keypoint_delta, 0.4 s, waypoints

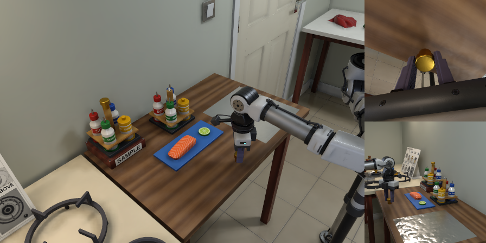R 157 688 683, 0 100 0, 9 0 100, 30. Base. Camera 735, -3 62 79, 100 5 0

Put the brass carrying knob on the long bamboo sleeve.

R435440575518500511482500490 B500500500
